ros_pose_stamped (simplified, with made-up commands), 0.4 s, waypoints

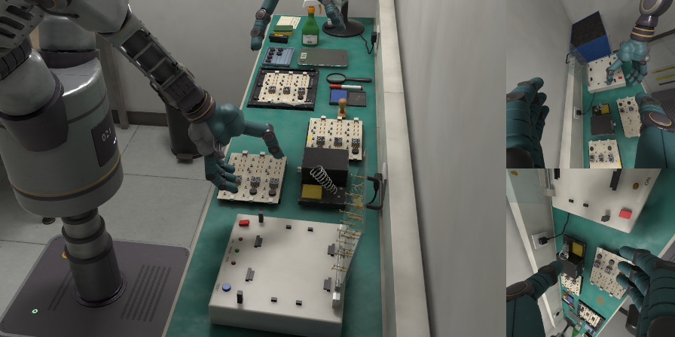R 638 -105 1008, 47 25 -85, -85 -15 -51, 126, tips 0 -79 232, 37 76 234, 0 76 234, -37 76 234. L 733 114 1316, 17 -80 -57, -92 7 -38, 202, tips 0 120 232, 37 -117 234, 0 -117 234, -37 -117 234. Camera 867 -1347 1945, -14 79 -60, 99 16 -3
right_pose: {position: {x: 0.6383, y: -0.1055, z: 1.0076}, orientation: {x: -0.751, y: 0.600, z: -0.111, w: 0.252}}
right_gripper: {position: 0.1265}
right_thumb: {thumb_x: 0.0000, thumb_y: -0.0786, thumb_z: 0.2319}
right_index: {index_x: 0.0368, index_y: 0.0762, index_z: 0.2344}
right_middle: {middle_x: 0.0000, middle_y: 0.0762, middle_z: 0.2344}
right_ring: {ring_x: -0.0368, ring_y: 0.0761, ring_z: 0.2344}
left_pose: {position: {x: 0.7326, y: 0.1143, z: 1.3162}, orientation: {x: 0.536, y: -0.705, z: 0.420, w: 0.197}}
left_gripper: {position: 0.2017}
left_thumb: {thumb_x: 0.0000, thumb_y: 0.1196, thumb_z: 0.2318}
left_index: {index_x: 0.0368, index_y: -0.1169, index_z: 0.2345}
left_middle: {middle_x: 0.0000, middle_y: -0.1169, middle_z: 0.2345}
left_ring: {ring_x: -0.0368, ring_y: -0.1169, ring_z: 0.2345}

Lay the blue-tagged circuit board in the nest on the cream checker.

right_pose: {position: {x: 0.5800, y: 0.0083, z: 0.9197}, orientation: {x: -0.715, y: 0.694, z: -0.043, w: 0.070}}
right_gripper: {position: 0.1271}
right_thumb: {thumb_x: 0.0000, thumb_y: -0.0790, thumb_z: 0.2319}
right_ring: {ring_x: -0.0369, ring_y: 0.0762, ring_z: 0.2344}
left_pose: {position: {x: 0.7329, y: 0.1150, z: 1.3161}, orientation: {x: 0.536, y: -0.705, z: 0.420, w: 0.197}}
